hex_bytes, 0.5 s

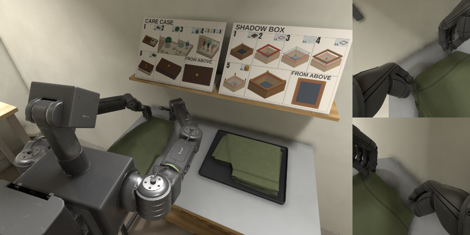R -60 754 973, -24 97 -1, 14 4 99, 0, tips 11 47 97, 18 42 102, 2 48 104, -10 53 102, -23 54 92. L -197 758 1003, 21 97 -12, -40 -3 -92, 0, tips 15 -43 101, 18 -51 107, 3 -40 103, -10 -38 102, -23 -40 92. Base. Camera 782, -2 60 80, 100 3 0

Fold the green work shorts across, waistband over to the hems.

7F481C7D77CB79B808ADB7FF7F78037F780980080E8148017FF8038017FF81880183E81173B8D07E880EFFF8008008008037FF80D800800800800800800800800800800800800
